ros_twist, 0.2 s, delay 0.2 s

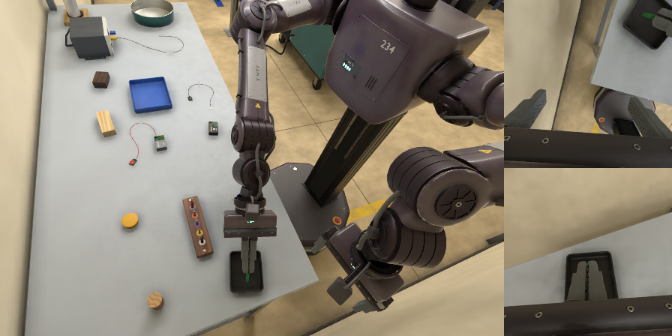R 610 244 48, 36 68 -64, 88 -47 0, 2. L 493 359 141, 0 0 -100, 0 -100 0, 110. Camera 750 334 637, -40 -43 -81, -84 53 13

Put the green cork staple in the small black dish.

right_twist: {linear: {x: 0.000, y: 0.000, z: 0.000}, angular: {x: 0.00, y: 0.00, z: 0.00}}
right_gripper: {position: 0.000}
left_twist: {linear: {x: 0.000, y: 0.000, z: 0.000}, angular: {x: 0.00, y: 0.00, z: 0.00}}
left_gripper: {position: 0.110}
